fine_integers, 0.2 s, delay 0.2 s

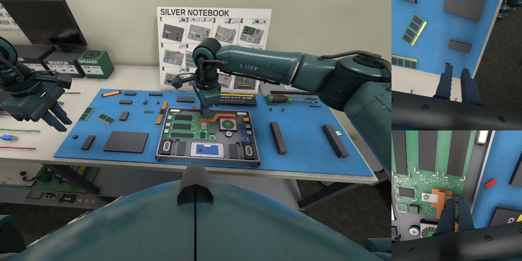R 503 -31 39, 0 0 -100, 95 32 0, 8. L 398 374 100, 0 0 -100, -100 7 0, 16. Base. Head 0 52. Camera 105 0 440, 62 0 -78, 0 -100 0
50269,-3097,3871,18311,25503,-35,779,39792,37356,10023,21470,-22922,11,1594,0,0,0,-15,8989

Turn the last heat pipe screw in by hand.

50272,-3098,3871,26353,17087,-42,0,39786,37353,10029,21471,-22922,11,1594,-2,-5,0,-21,8984
